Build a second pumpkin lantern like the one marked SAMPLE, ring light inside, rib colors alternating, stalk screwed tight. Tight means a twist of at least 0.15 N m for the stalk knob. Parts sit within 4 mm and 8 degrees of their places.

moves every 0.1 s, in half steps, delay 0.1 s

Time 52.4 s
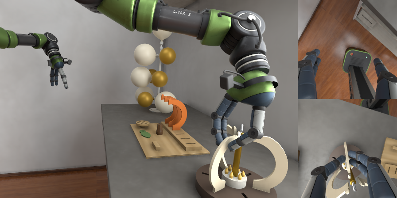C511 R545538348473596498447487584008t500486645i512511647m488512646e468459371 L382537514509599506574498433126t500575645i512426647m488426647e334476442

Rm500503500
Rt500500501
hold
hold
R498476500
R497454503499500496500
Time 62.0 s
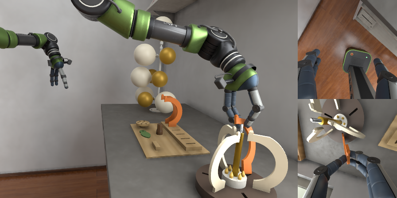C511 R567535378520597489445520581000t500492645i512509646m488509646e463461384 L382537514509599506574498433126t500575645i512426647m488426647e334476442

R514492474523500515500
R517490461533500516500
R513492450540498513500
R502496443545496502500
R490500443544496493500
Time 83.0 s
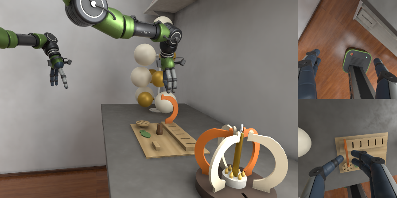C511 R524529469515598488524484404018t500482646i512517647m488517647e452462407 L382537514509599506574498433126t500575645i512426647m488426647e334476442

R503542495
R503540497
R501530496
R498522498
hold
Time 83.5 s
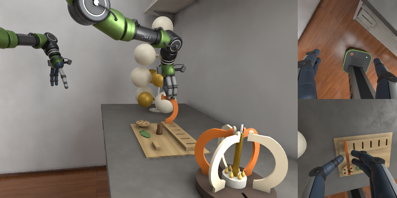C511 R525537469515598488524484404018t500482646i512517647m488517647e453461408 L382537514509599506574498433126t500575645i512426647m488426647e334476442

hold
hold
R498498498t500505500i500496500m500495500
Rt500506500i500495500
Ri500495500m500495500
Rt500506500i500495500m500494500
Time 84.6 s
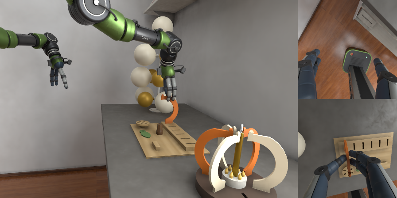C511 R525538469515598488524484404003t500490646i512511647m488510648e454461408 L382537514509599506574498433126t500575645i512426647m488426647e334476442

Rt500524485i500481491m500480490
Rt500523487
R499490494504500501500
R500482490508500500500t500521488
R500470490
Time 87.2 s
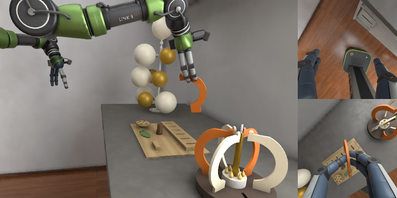C511 R537509413531595502467512406000t500493644i512510646m488509646e432475380 L382537514509599506574498433126t500575645i512426647m488426647e334476442

R531454341513550488500
R530456343513550488500
R529458340512550490500t500520489i500481490
R527462340512550492500
R523468337514550493500
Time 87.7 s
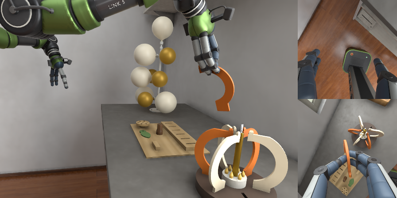C511 R544500380538593499439525425000t500492645i512510646m488509646e429476374 L382537514509599506574498433126t500575645i512426647m488426647e334476442

R518478336513552495500
R511494337516554500500
R504524343523554507500
R498558358530556515500
R495596390536550524500
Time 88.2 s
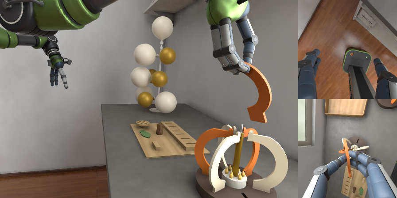C511 R548501345536593499414532460000t500492645i512509646m488509646e434475367 L382537514509599506574498433126t500575645i512426647m488426647e334476442

R494626427539544529500
R493638459533532526500
R492632482526522520500
R493608494515514514500
R494580499
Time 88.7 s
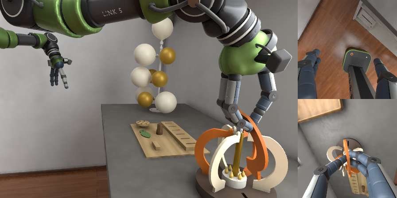C511 R547525335521597513404523486000t500492645i512509646m488509647e439473362 L382537514509599506574498433126t500575645i512426647m488426647e334476442

R494548501
hold
hold
hold
R498498500
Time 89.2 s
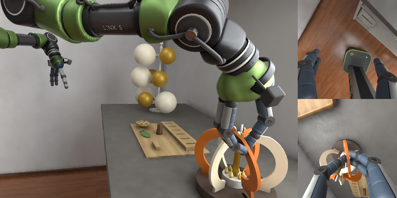C511 R547533335519597514403521489000t500492645i512509646m488509647e441472361 L382537514509599506574498433126t500575645i512426647m488426647e334476442

Ri500481491m500480490
R498500500500500498500
R496506499502502498500
R496510499504502499500
R494510499
R495506497
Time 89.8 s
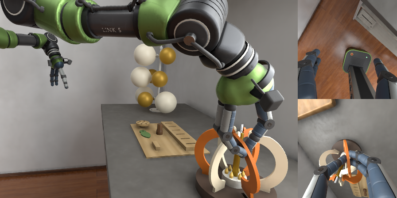C511 R547535335520597515403522490000t500492645i512509646m488509646e441472361 L382537514509599506574498433126t500575645i512426647m488426647e334476442

R493504496
R493500494
R493498494500500502500
R503496497500500510500
R521494498497500522500
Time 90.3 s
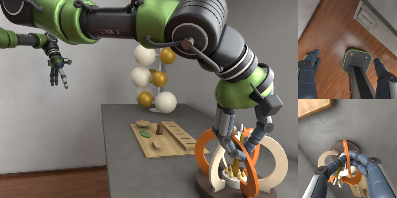C511 R546535334518597515403520490000t500492645i512509646m488509646e441472360 L382537514509599506574498433126t500575645i512426647m488426647e334476442

R536492504495502532500
R544492514490502537500
R546494524480502536500
R541496538470502534500
R531496546466504525500
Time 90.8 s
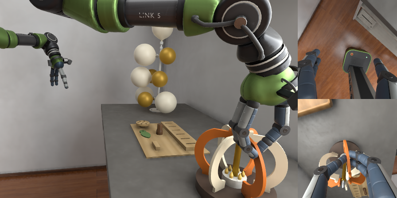C511 R553535336497600509401498490000t500492645i512509646m488509646e455465358 L382536514509599506574498433126t500575645i512426647m488426647e334476442

R520498547466502515500
R510500537472502506500
R503498523481500502500
hold
R498498502
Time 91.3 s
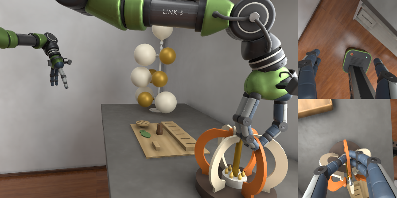C511 R557535343488599489401487493000t500492645i512509646m488509646e462462365 L382537514509599506574498433126t500575645i512426647m488426647e334476442

hold
hold
R500502502
R500508502
R502510500
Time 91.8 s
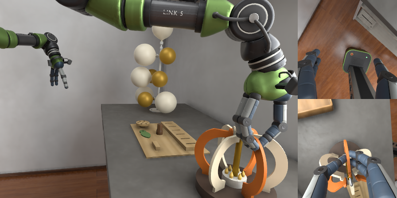C511 R557536343488599488401487493000t500492645i512509646m488509646e463462365 L382537514509599506574498433126t500575645i512426647m488426647e334476442

R504510501
R504506501t500519490m500479489
R504504501t500515493i500485493m500484492
Rt500505498i500495498m500494498
Rt500499500i500501500m500501500
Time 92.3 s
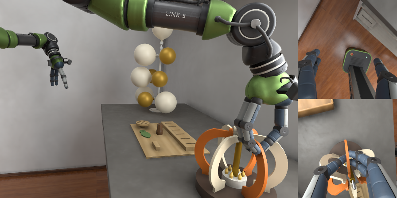C511 R558538344488599488401487493000t500492645i512509646m488509646e464460365 L382536514509599506574498433126t500575645i512426647m488426647e334476442

Rt500498500i500502500m500502500
Rt500497500i500503500m500503500
Rt500496500i500504500m500504500
Rt500493500i500507500m500506500
hold
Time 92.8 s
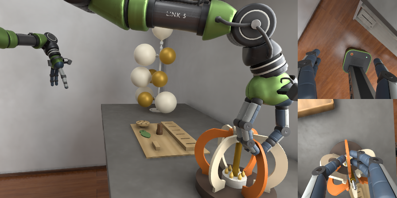C511 R558538344488599488401487493009t500488645i512514646m488513647e465460365 L382537514509599506574498433126t500575645i512426647m488426647e334476442

Ri500502500m500503500
Rt500498500
hold
hold
R500474500
R499450504
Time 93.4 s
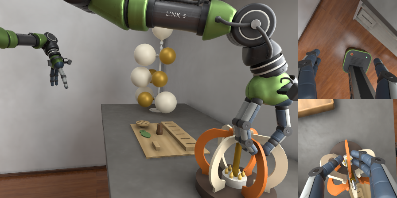C511 R558538344488599488401487493017t500482645i512517646m488517647e465460365 L382537514509599506574498433126t500575645i512426647m488426647e334476442

R486428528504494491500
R467422556506486481500t500495500i500505500m500504500
R443440594510476472500t500487500i500513500m500513500
R424466623511468468500t500479500i500521500m500521500
R412494640511464468500t500477500i500523500m500524500
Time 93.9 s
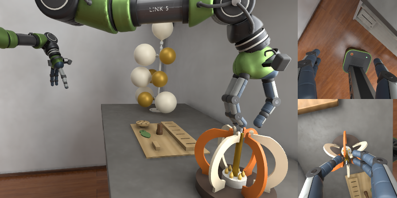C511 R554526353500600491401498484031t500475645i512523646m488523647e454467368 L382537514509599506574498433126t500575645i512426647m488426647e334476442

R411514646508464471500i500517500
R412526649507464477500
R414536649506462483500
R414538647505462487500m500501500
R415540645504462491500
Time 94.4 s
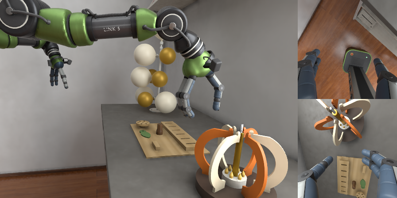C511 R537529383519598499410516460071t500455645i512543646m488544647e426477375 L382537514509599506574498433126t500575645i512426647m488426647e334476442

R417540646503462495500
R417542646500462498500
R418542648500462502500
R420542648499460506500
R420544648498460510500
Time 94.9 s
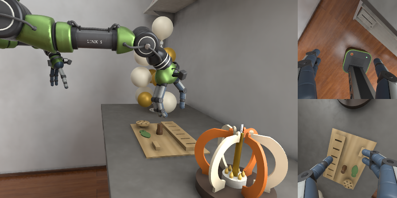C511 R519538416520598504426518435071t500455645i512543646m488544647e413478376 L382537514509599506574498433126t500575645i512426647m488426647e334476442

R423544647495460513500
R425544647494460517500
R425542647492460519500
R430542640491464521500
R438542626493468521500
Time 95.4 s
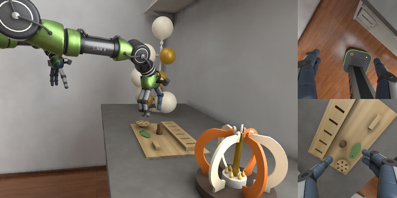C511 R504548446508600503445507417071t500455645i512543646m488544647e420477381 L382537514509599506574498433126t500575645i512426647m488426647e334476442

R453542594494476517500
R468540563497484512500
R483528533498490508500
hold
hold
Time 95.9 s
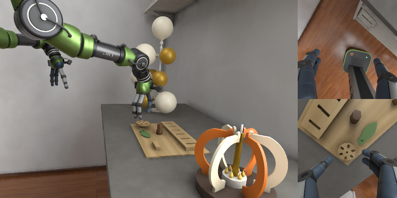C511 R497555459500600500455500411071t500455645i512543646m488544647e426476388 L382537514509599506574498433126t500575645i512426647m488426647e334476442

hold
hold
R498500498
hold
hold
R498500498
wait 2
R500518498500502498500
R500536498
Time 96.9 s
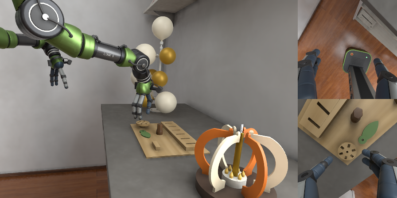C511 R497555459499600500455500411071t500455645i512543646m488544647e427476389 L382537514509599506574498433126t500575645i512426647m488426647e334476442

R500544498
R500540498
R500528500
R498518500
R498510500
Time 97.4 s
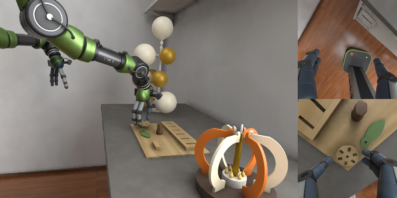C511 R497563459500600500454500411071t500455645i512543646m488544647e429475391 L382537514509599506574498433126t500575645i512426647m488426647e334476442

hold
hold
Rt500504500i500496500m500496500
Rt500505500i500495500m500495500
Rt500505500i500495500
Rt500505500i500495500m500495500
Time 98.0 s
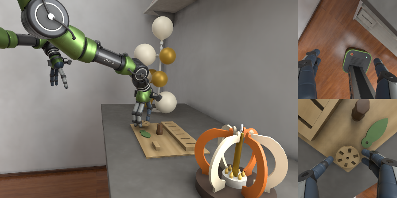C511 R497564459500600500454500411065t500459645i512540646m488541647e429475391 L382537514509599506574498433126t500575645i512426647m488426647e334476442

Rt500505500i500495500m500495500
Rt500505500i500495500m500495500
Rt500505500i500495500m500495500
Rt500505500i500495500m500495500
Rt500501500i500499500m500499500
Rt500504499i500498499m500497499
R498496498t500506499i500496499m500495499
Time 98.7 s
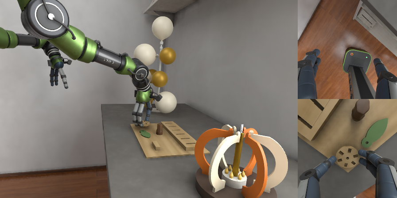C511 R497564459500600500454500411054t500464646i512534647m488535647e429475391 L382537514509599506574498433126t500575645i512426647m488426647e334476442

R498484498
R498472498
R498460498
R498458498
R500466500
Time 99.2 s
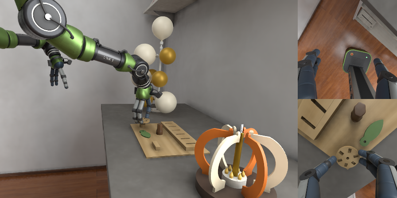C511 R497560459500600500454500411053t500465645i512534646m488535647e428475390 L382537514509599506574498433126t500575645i512426647m488426647e334476442

hold
hold
hold
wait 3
R498496500
hold
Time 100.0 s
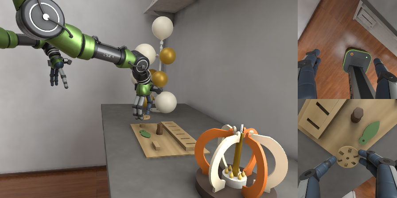C511 R497557459500600500454500411053t500465645i512534646m488535647e427475389 L382537514509599506574498433126t500575645i512426647m488426647e334476442

hold
hold
R505482487501502496500
R512466472501504494500
R525452440505508489500
